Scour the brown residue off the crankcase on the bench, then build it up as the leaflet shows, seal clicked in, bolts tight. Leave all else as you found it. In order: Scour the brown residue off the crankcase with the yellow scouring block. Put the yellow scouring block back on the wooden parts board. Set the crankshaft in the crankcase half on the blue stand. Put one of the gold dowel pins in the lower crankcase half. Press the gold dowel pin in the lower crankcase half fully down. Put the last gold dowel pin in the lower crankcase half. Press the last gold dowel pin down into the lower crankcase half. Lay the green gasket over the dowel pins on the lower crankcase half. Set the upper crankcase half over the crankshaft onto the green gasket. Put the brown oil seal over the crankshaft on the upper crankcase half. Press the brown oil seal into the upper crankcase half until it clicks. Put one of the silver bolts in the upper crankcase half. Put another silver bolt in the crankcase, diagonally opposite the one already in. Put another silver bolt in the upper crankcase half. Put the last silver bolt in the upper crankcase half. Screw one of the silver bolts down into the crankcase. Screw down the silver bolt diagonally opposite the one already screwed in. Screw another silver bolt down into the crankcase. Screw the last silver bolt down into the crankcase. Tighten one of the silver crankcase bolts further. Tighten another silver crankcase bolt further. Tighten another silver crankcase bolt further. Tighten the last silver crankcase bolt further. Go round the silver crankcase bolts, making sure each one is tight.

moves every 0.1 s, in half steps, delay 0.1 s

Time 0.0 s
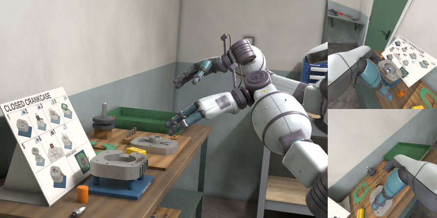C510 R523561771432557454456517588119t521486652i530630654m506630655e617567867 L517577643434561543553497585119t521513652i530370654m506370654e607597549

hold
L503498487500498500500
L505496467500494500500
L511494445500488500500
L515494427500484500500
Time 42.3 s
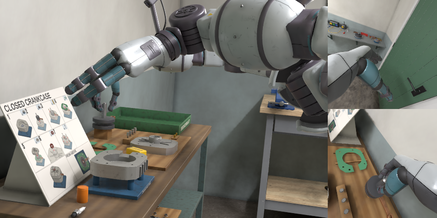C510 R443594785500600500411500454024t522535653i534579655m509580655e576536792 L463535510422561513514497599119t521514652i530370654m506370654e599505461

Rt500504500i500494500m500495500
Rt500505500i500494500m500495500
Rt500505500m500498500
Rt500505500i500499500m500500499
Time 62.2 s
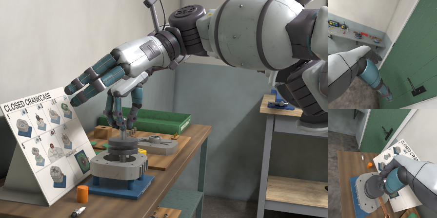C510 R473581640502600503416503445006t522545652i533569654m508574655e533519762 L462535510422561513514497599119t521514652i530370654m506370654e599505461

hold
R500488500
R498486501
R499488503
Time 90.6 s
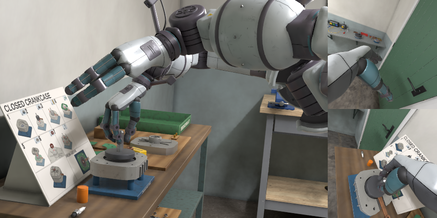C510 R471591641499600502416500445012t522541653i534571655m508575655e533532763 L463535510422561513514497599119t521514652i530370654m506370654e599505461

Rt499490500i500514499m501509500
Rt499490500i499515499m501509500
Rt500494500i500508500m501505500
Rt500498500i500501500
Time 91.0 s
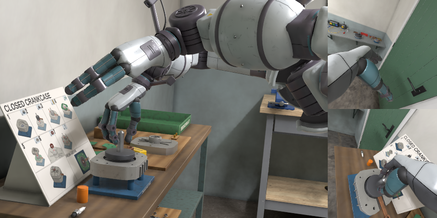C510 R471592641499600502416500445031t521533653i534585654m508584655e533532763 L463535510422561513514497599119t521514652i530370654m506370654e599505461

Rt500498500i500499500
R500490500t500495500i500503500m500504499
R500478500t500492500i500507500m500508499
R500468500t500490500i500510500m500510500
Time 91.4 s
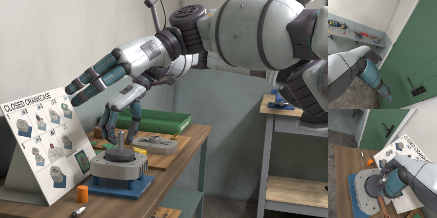C510 R471591641499600502416501445038t521529653i534587654m509587655e533532763 L463535510422561513514497599119t521514652i530370654m506370654e599505461

R502470499t500499500i500501500m500501500
R500470500t500498500i500501500m500501500e502476499
R500468500t500496500i500503500m500503500
R498458501t500492500i500508500m500508500
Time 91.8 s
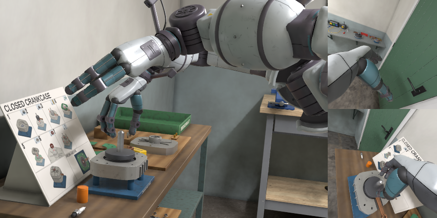C510 R471585641499600502416501445049t521523653i534593654m509593654e533529763 L463535510422561513514497599119t521514652i530370654m506370654e599505461

R501456502t500489500i500510500m500511500
R500456500t500489500i500511500m500511500 L500500500
R500466500
R500480500
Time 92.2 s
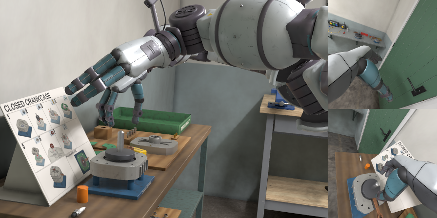C510 R471577642499600502416501445071t521512653i534604654m509604654e534524763 L463535510422561513514497599119t521514652i530370654m506370654e599504461

hold
hold
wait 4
R498502501
hold
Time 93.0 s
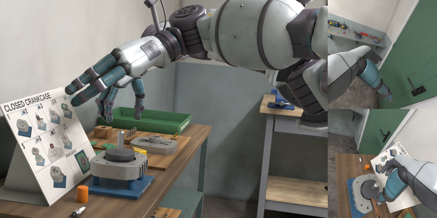C510 R471574641499600502416501445079t521508653i534608654m509608654e534523763 L463535510422561513514497599119t521514652i530370654m506370654e599504461

hold
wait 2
Rt501497501i499504501m500494499
Rt501491501i495511501m498474489
Rt500484500i492513501m498456467
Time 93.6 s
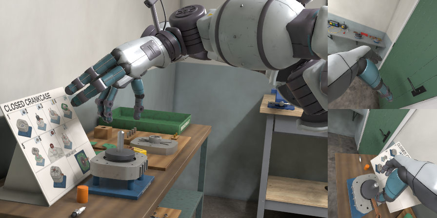C510 R471574642499600502416501445080t521508653i534609654m509607654e534523763 L463535510422561513514497599119t521514652i530370654m506370654e599504461

Rt500482498i490514498m500456452
Rt500487498i492511497m503474453
hold
hold
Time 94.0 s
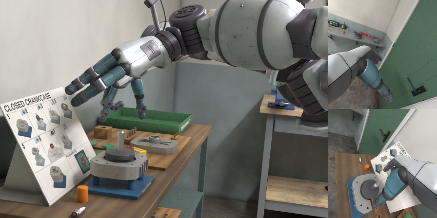C510 R471574642499600502416501445083t521488652i523626654m508557606e534523763 L463535510422561513514497599119t521514652i530370654m506370654e599504461

Rm500499496
hold
Rt500501500i500492502
R504500516500504500500t500504501i500489502
R513500539500508500500t500507501i500487501e530494529
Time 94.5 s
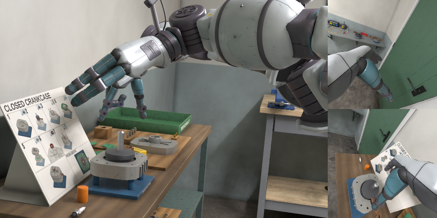C510 R471574642499600502416501445084t521487652i521628653m509554593e534523763 L463535510422561513514497599119t521514652i530370654m506370654e599504461

R521500566498512501500t500509501i500489500
R525500585498514501500t500511500i500489500
R529502601500518500500t500511500i500489500
R530502607500518500500t500511500i500489500e591504568
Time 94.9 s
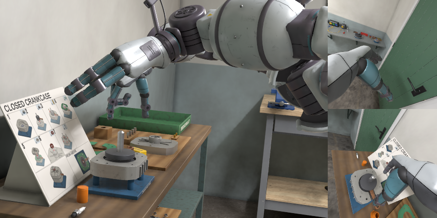C510 R474575651499600501413500450069t522495653i521613654m509554593e543523772 L462535509422561513514497599119t521514652i530370654m506370654e599504461

R532502610500518500500t500511500i500489500e598502564
R532502610500518500500t500511500i500489500e604506563
R533500612501520502500t500511500i501489500e604512554
R533500612501520502500t500511500i501489500e608508550
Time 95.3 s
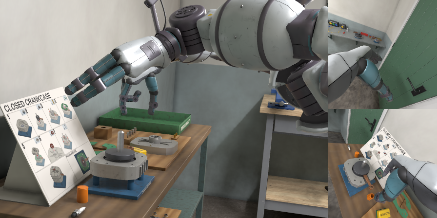C510 R481575675499600501407499463045t522510653i521598654m509554593e563525785 L463535510422561513514497599119t521514652i530370654m506370654e599505461

R533500612500522500500t500511500i501489500
R532500610500522500500t500510500i501489500
R533504612502522499500t500510500i501489500
R533500612502522499500t500510500i501496500
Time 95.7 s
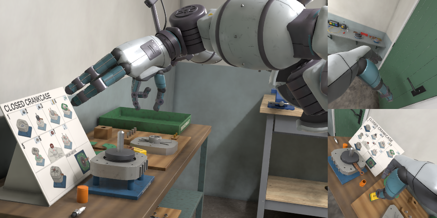C510 R487575695497600501403498476028t522522653i523586655m509554593e586528795 L463535510422561513514497599119t521514652i530370654m506370654e599504461

R533500612500522500500t500510500i500496500
R532500610500522500500t500511500i500497500e605508515
R532500610500520500500t500504499i501494499m500500499
R532498610501520502500t500499500i500501500
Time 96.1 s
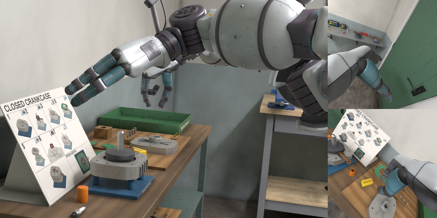C510 R494575721497600501400497493010t522535653i523578655m509554593e608531799 L463535510422561513514497599119t521514652i530370654m506370654e599504461

R533504612500520500500t500501500i500500501
R531504613502522499500t500502500i500499500
R530510611500524500500t502518495i503483494m500500497
R531516609501524502500t500501500i499500500m500500501
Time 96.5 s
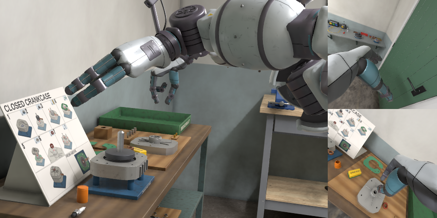C510 R501576744497600501400497507008t522537653i524576655m509554592e628533799 L463535510422561513514497599119t521514652i530370654m506370654e599504461

R533528608501522502500t500503500i500498500m500500501
R532536606501518502500t500509497i501492497m500500498e569512489
R530548602500516500500t499497501i499504501m500500501e562514488
R528554599500516500500i499508502e555514488
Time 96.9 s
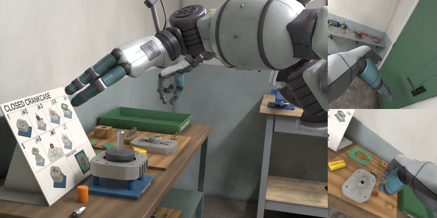C510 R508581766496600501403496522000t522545652i525568653m509554592e644535797 L463535510422561513514497599119t521514652i530370654m506370654e599505461

R526558596501516502500e547508490
R527564593501516502500e543504490
R526564588501516502500e535504492
R526564584500516500500e527504492
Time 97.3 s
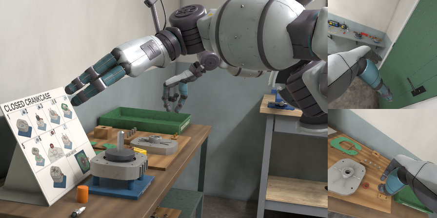C510 R513592785496600501406496533004t521540653i524576655m509554593e654537795 L463535510422561513514497599119t521514652i530370654m506370654e599505461

R520560569500514500500
R515556551503510501500
R508548527503506501500
R503540510
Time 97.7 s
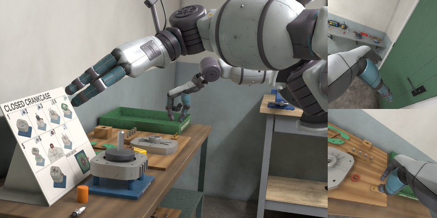C510 R518605800496600501409496542005t521540653i524576655m509554593e658538793 L463535510422561513514497599119t521514652i530370654m506370654e599505461

R500524500
R499512498
hold
R500500500
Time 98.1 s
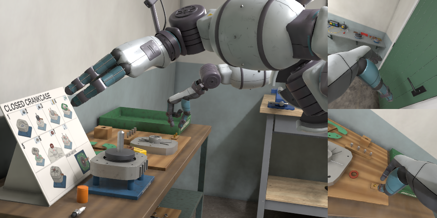C510 R518610801496600502410496543005t521540653i524576655m509554593e657538793 L463535510422561513514497599119t521514652i530370654m506370654e599505461

hold
R499504498
R496516493
R494526490
R495528491
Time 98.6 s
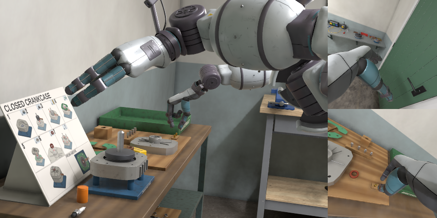C510 R518612800496600502410496543005t521540653i524576655m509554593e657538794 L463535510422561513514497599119t521514652i530370654m506370654e599505461

R497526495
R499524498
R502518499
hold
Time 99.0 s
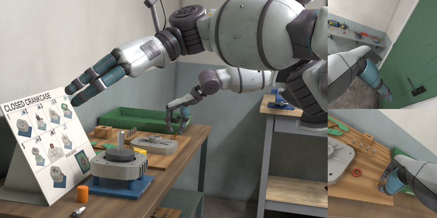C510 R517617799496600502410496543005t521540653i524576655m509554593e655538794 L463535510422561513514497599119t521514652i530370654m506370654e599505461

R500502500
hold
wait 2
R500502500
R500506500
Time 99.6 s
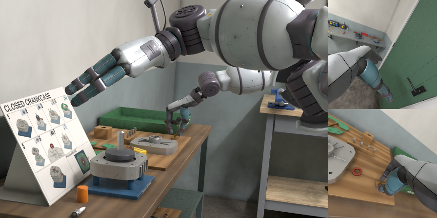C510 R517618799496600502410496543005t521540653i524576655m509554593e655538794 L463535510422561513514497599119t521514652i530370654m506370654e599505461

R500508500
R500508500
R500508500
R500510500
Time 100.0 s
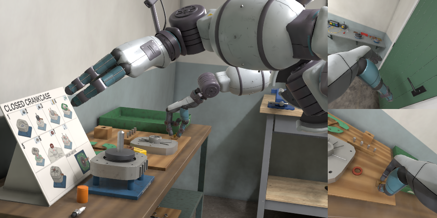C510 R517620799496600502410495543005t521540653i524576655m509554593e654538794 L463535510422561513514497599119t521514652i530370654m506370654e599505461

R500510500
R500510500
R500508500
R500508500
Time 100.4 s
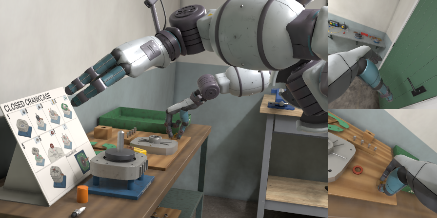C510 R517622799496600502410496543005t521540653i524576655m509554593e654538795 L463535510422561513514497599119t521514652i530370654m506370654e599505461

R500500500
hold
hold
Rt501501500
hold
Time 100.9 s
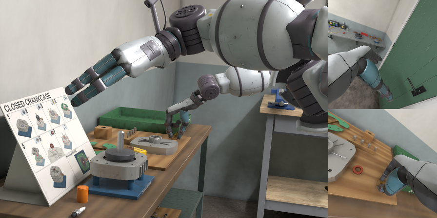C510 R517622799496600502410496543005t521540653i524576655m509554593e654538795 L463535510422561513514497599119t521514652i530370654m506370654e599505461

hold
R498498501
R498496501t501500500i500498500
Ri500495500
hold
Ri501495500
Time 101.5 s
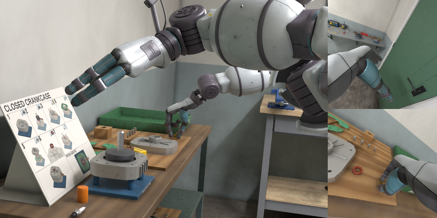C510 R517621799496600502410496543004t522540653i524573655m509554593e654538795 L463535510422561513514497599119t521514652i530370654m506370654e599505461

Ri501495500
Ri501495500
Rt499500500i500494500
Rt500504499i501496498m500500499
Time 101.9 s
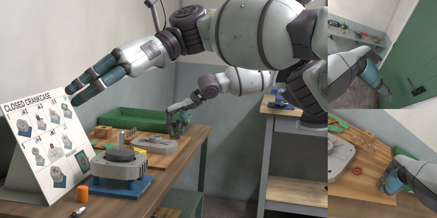C510 R517621799496600502410495543001t522540653i525568655m509554593e654538795 L463535510422561513514497599119t521514652i530370654m506370654e599505461

R500502500t501511497i502490496m500500496
Rt502517495i503485493m500499496
Rt501515496i502483494m500499496
Ri502483494m500500496
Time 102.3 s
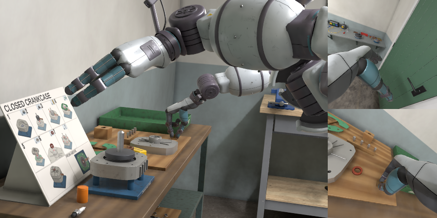C510 R517621800496600502410495543000t522545652i525568655m509554590e654538795 L463535510422561513514497599119t521514652i530370654m506370654e599505461

Ri503484494m500500496
Rm500500496
Rm500500496
hold
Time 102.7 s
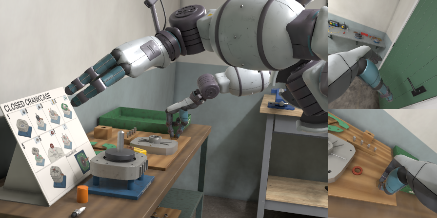C510 R517621800496600502410495543000t521545652i526567655m509553585e654538795 L463535510422561513514497599119t521514652i530370654m506370654e599505461

R501498497t503512496m500500496
R501492497
R502484499
R500480500t503510497i501486495m500501498
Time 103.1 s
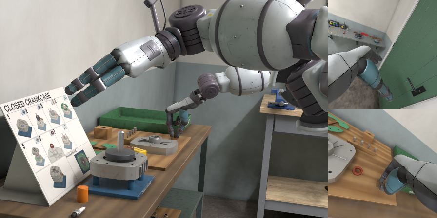C510 R517620799496600502410495543000t520545652i526567655m509554581e654538795 L463535510422561513514497599119t521514652i530370654m506370654e599505461

R500486500t503505499i500492497
R500494500t503504499i500494498m500502499
Rm500502499
hold
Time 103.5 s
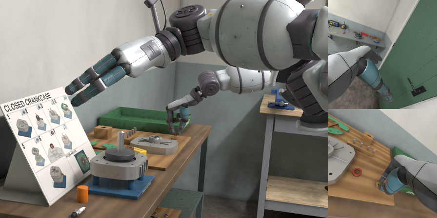C510 R517618799496600502410496543000t521543653i525567655m509555579e655537794 L463535510422561513514497599119t521514652i530370654m506370654e599505461

hold
R499478494
R496456484
R487438461t502507498i501493497
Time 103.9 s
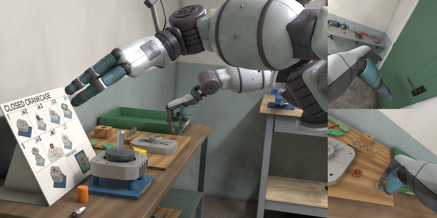C510 R517615799496600502410495543000t522543653i525567655m509556578e655537794 L463535510422561513514497599119t521514652i530370654m506370654e599505461

R480434440
R475428422i501492497
R474424416t502509498i501490497
R475422413t502510497i502489496
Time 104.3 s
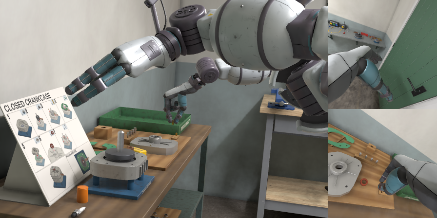C510 R513601786496600502410495543000t522543653i525567654m509556578e653537795 L463535510422561513514497599119t521514652i530370654m506370654e599505461

R475420413t502512496i502487495
R474422412t503514496i503486495
R473426410i503486495
R470438405
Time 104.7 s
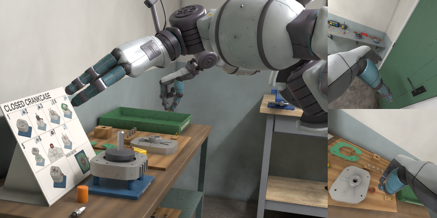C510 R507585768495600502410495543000t522544652i526566655m509556578e644536797 L463535510422561513514497599119t521514652i530370654m506370654e599505461

R468446398i502485494
R466458393e399482508 Le500502500
R466468391
R466480386
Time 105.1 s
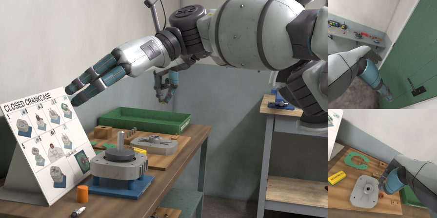C510 R501575748496600502410495543000t522544653i526566655m509556578e626534800 L463535510422561513514497599119t521514652i530370654m506370654e599505461

R465490384
R463498385e370484485
R463500385e368482477
R465500384e369476470
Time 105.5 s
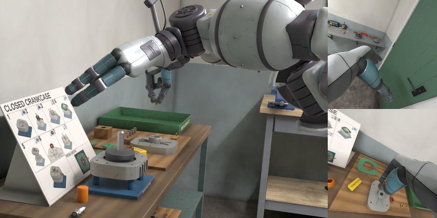C510 R494573725496600502410495543000t522544653i526566655m509556578e601530798 L463535510422561513514497599119t521514652i530370654m506370654e599505461

R465498384
R466502386
R466500386e370484444
R465500384e373482436
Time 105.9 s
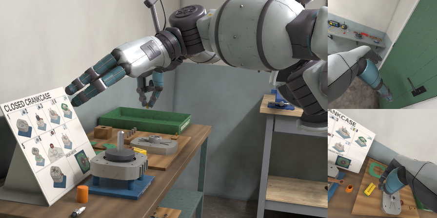C510 R487573701496600502410495543000t522544653i526566655m509556578e574527790 L463535510422561513514497599119t521514652i530370654m506370654e599505461

R465500384t504514495e378482429
R465502384e381488418
R465502384e389488416
R466508386e395496410
